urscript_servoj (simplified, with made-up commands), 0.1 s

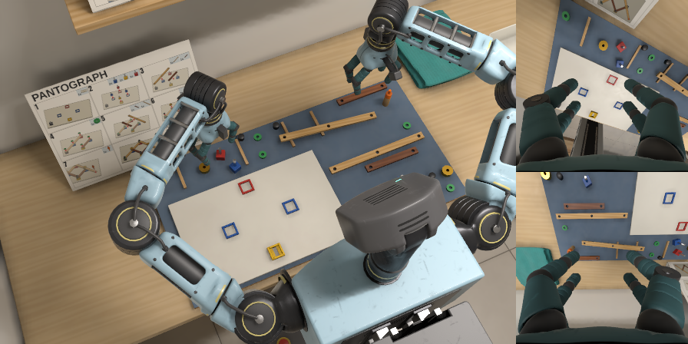R joints 126 45 -109 90 -65 97 132, 491 -227 1122, 0 0 -100, 0 100 0, 63, tips 19 -38 131, 19 41 131, -19 41 131, -19 -41 131. L joints 108 39 -97 90 -76 94 -14, 506 166 1054, 0 0 -100, 41 -91 0, 62, tips 19 38 131, 19 -41 131, -19 -41 131, -19 40 131. Torso joints 689. Base. Camera -139 309 2242, 41 -16 -90, -39 -92 -1
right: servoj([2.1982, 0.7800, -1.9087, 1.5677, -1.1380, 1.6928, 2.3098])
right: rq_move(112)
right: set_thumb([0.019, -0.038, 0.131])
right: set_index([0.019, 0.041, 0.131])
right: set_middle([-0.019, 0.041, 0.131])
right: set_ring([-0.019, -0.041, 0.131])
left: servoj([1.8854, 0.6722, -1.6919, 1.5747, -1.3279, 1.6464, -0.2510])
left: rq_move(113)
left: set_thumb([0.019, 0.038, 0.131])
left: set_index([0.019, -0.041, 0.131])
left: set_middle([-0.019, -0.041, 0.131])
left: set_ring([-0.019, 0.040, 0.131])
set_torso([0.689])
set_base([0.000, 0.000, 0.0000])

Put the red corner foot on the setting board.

right: rq_move(156)
right: set_thumb([0.019, -0.026, 0.131])
right: set_index([0.019, 0.030, 0.131])
right: set_middle([-0.019, 0.030, 0.131])
right: set_ring([-0.019, -0.030, 0.131])
left: servoj([1.8683, 0.6353, -1.7109, 1.5363, -1.3351, 1.6186, -0.0310])
left: rq_move(158)
left: set_thumb([0.019, 0.026, 0.131])
left: set_index([0.019, -0.029, 0.131])
left: set_middle([-0.019, -0.029, 0.131])
left: set_ring([-0.019, 0.028, 0.131])
